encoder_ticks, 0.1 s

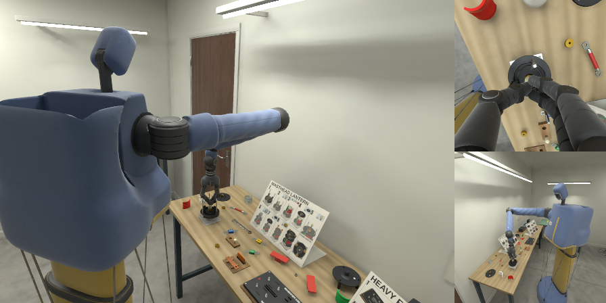R joints 93 35 -120 114 -63 -10 -136, 636 -161 978, 1 0 -100, 54 -84 1, 0, tips 0 -9 176, 15 5 178, -15 7 177. Torso joints 928. Base. Camera -682 -696 1780, 90 30 -32, 32 -95 3
3104,2441,679,3348,1335,1934,501,0,0,-9,176,15,5,178,-15,7,177,928,0,0,2048

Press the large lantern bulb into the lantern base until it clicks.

3103,2441,679,3347,1336,1932,500,0,0,25,154,15,-22,162,-15,-20,162,928,0,0,2048
